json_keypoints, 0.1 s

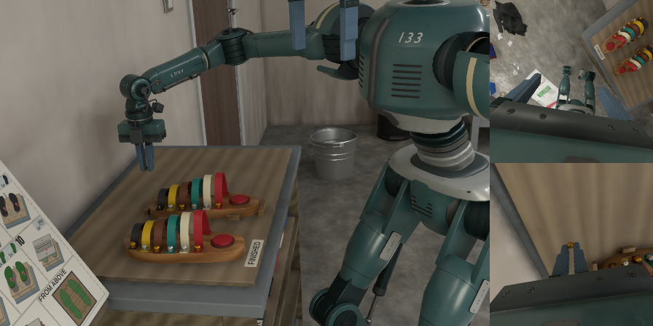R 493 -475 72, 0 0 -100, -77 64 0, 10. L 390 146 444, 0 0 -100, 0 -100 0, 110. Base. Camera 897 823 605, -43 -82 -38, -87 49 -7
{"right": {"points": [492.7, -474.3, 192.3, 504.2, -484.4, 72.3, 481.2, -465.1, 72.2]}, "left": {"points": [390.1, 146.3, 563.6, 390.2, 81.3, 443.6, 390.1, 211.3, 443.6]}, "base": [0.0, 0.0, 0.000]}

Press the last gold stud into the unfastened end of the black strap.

{"right": {"points": [505.9, -423.9, 203.8, 513.5, -430.3, 83.8, 498.2, -417.5, 83.8]}, "left": {"points": [390.3, 146.6, 563.3, 390.4, 81.5, 443.3, 390.3, 211.5, 443.3]}, "base": [0.1, 0.1, 0.000]}
